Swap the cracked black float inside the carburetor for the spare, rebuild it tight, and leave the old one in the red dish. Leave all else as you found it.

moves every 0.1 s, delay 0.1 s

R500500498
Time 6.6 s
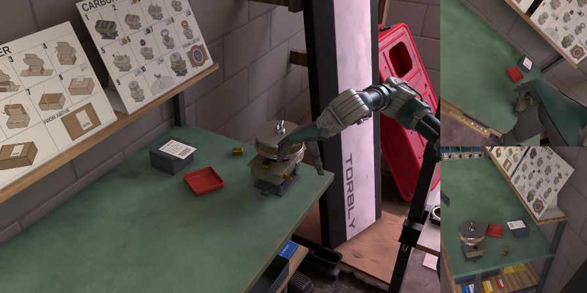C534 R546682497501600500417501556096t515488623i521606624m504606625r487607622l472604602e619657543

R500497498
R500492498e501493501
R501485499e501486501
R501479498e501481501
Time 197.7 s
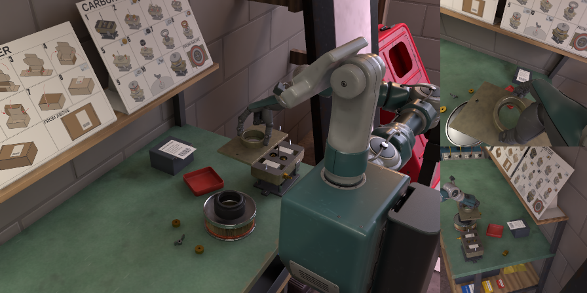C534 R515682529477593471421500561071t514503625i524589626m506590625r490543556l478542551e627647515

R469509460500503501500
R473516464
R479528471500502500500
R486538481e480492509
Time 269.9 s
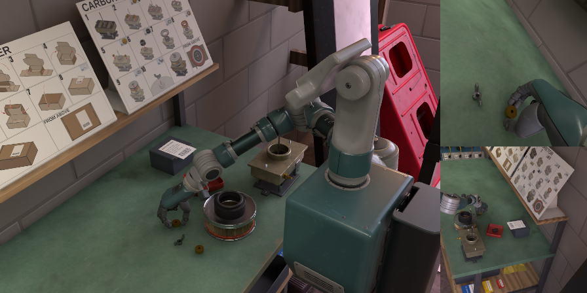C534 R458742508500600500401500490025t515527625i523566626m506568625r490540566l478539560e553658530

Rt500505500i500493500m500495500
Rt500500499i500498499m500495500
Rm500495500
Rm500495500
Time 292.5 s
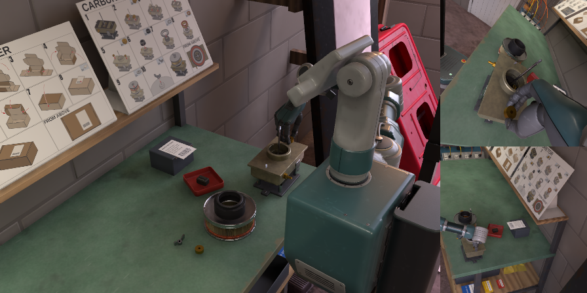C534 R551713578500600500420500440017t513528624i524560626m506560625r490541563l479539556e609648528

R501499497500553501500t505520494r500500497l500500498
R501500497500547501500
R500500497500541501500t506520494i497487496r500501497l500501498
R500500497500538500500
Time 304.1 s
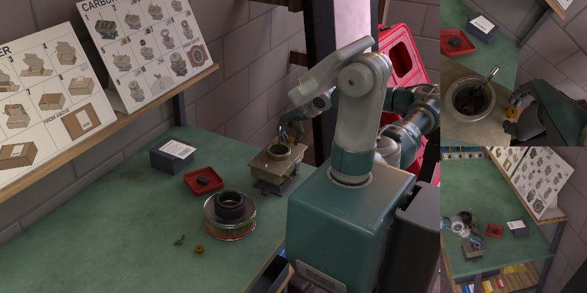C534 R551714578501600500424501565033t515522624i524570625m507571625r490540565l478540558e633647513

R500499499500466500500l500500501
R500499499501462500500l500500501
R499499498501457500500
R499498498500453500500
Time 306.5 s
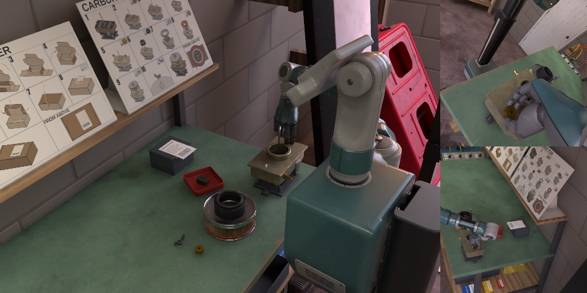C534 R551713578500600500479500402019t515528624i524563626m506562625r490540566l479539560e588648533

R500499498500529500500i498489496r500500497
R500499498500543501500m500491496r500500497l501501498
R500499498500552501500i498489496l500500498
R500499498500555501500t503520494r500500497l500500498
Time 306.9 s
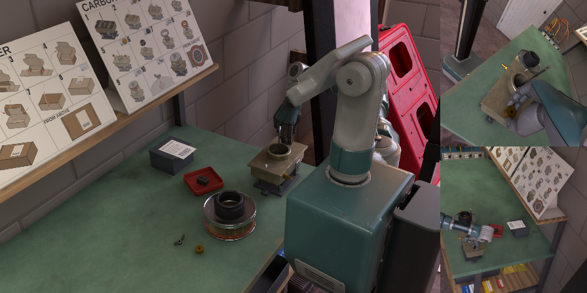C534 R551713578500600500441500419016t514530624i524562625m506560625r490540562l479540556e600649531

R500499498500555501500r500500497l500500498
R501499497500554501500
R501499497501551501500r499501498l500501498
R500500497501544501500
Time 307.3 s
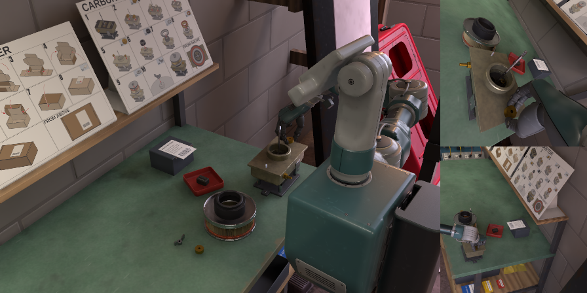C534 R551714578501600500401501487016t513530624i524562625m506561625r491540558l479540553e622648521

R500500497500539501500
R500500497500536501500t505520494r500501499l500501499
R500500497500535501500
R500500497500534501500
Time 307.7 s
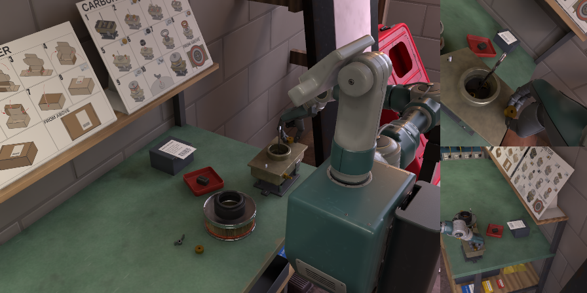C534 R551714578500600500412501547016t513530624i524562625m506561625r490541557l478541552e631647514

R499500497500534500500r500501499
R499500497500535500500
R499500497500537500500
R498500498500540500500
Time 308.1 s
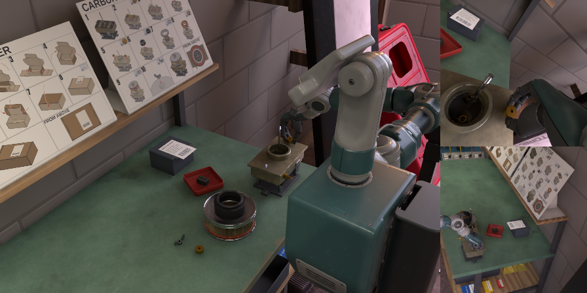C534 R552714578500600499447500585016t514530624i524562625m506561625r490542556l478542551e632646513

R498500498500547500500
R498500498500553500500
R498500499500556500500
R498500499499556499500
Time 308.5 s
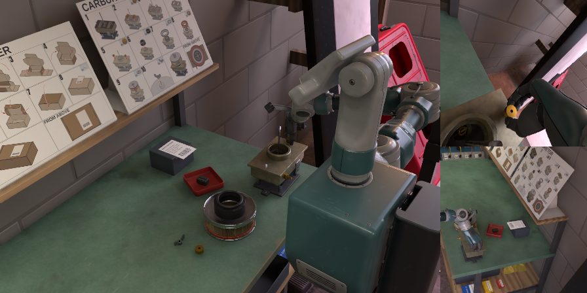C534 R552714578499600500513500599016t514530624i524562625m506561625r490542556l478542551e624648519

R498500499499556499500
R499500499499556499500e453495521
R499500499499556500500e454490517
R499499499499556500500
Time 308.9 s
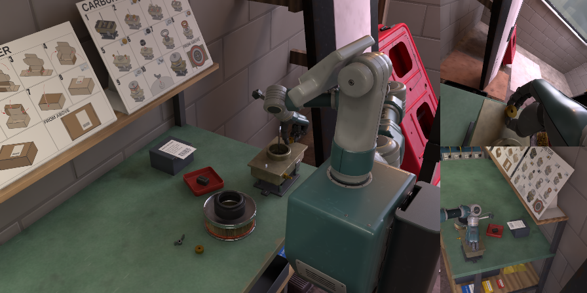C534 R552714578499600500582501557016t514530624i524562625m506561625r490542556l478542551e605650529

R500500499499556499500
R500500499499549499500e468505506
R500500499499528500500
hold
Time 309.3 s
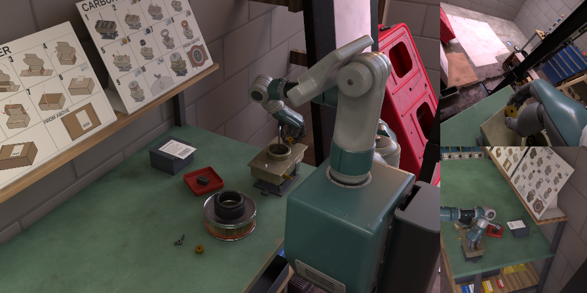C534 R552713578500600500598500481016t514530624i524562625m506561625r490542556l478542551e590650533

Rt506520493i498488496m500491497r500501500l500500499
R500500499500500499500
hold
hold
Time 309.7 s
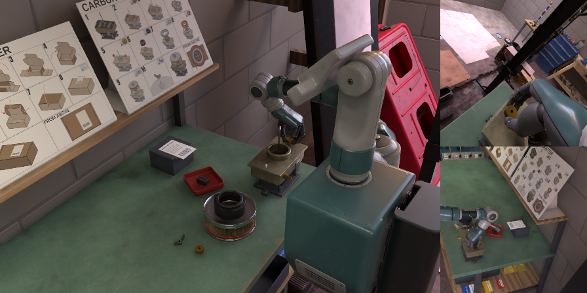C534 R552713578500600500596501473016t515530624i524562625m506561625r490543556l478542551e588650533

R500499499500488500500t503513496i499492498m499495498
R500499500500474500500t501503500i500498500m500499500
R500499500501460500500t499499500i500501500m500501500
R500499500501450500500t499499500m501502500
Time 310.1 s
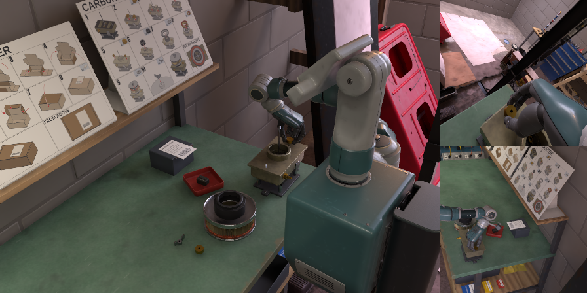C534 R552713578500600500600500490018t515529624i524563626m506561625r490543556l478542551e591650533

R500499499501445499500t500498500i500502500m500502500
R499499499501444499500t500498500i500502500m500502500
R499499498501444499500t500494500i500506500m500507500r500499502l500499501
R500499498501444499500m500508500r500498505l500499503
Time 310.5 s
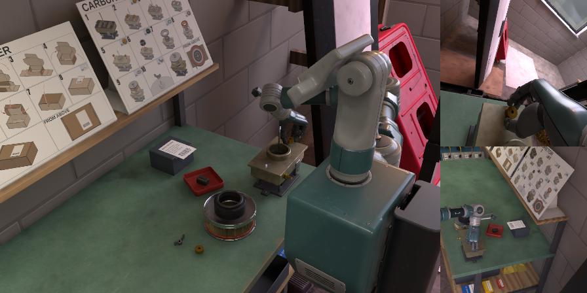C534 R552714579500600500577500564023t515527625i524565626m506564626r490543556l478542551e606648528

R501498498501445500500t500497500m500505500r500499504l501498506
R501499498501446500500i500502500r500497504l501500504
R500499498501449500500r500498504l501500502
R500499498501453500500t500501500l500500502e526500480
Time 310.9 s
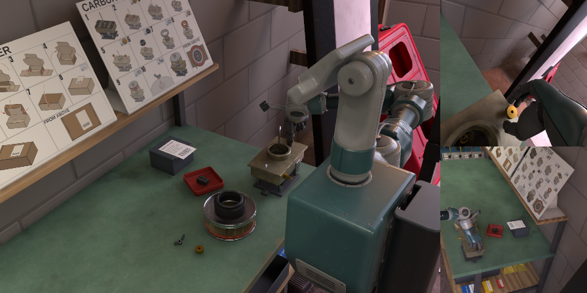C534 R552714578501600500505500600034t515522625i524570626m506571626r490541561l478540556e624647519

R501500499500458500500r500500502
R501499499500462501500r500500502
R500498500500465501500l500500502
R500499500500466501500r500501501
